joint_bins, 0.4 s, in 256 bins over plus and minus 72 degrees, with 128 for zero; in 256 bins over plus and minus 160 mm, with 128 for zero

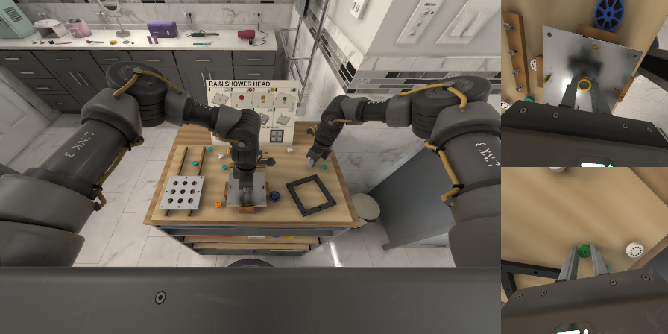R joints 91 26 -125 76 -57 8 98, 588 -286 28, 0 0 -100, 70 -71 0, 24. L joints 92 0 -112 99 -68 -1 98, 442 14 73, 0 0 -100, -100 1 0, 25. Torso joints 821. Base. Head 0 54. Camera 123 0 647, 58 0 -81, 0 -100 0

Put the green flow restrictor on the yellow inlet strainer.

128 128 128 128 128 128 128 48 128 128 128 128 128 128 128 81 128 128 128 128 128 128
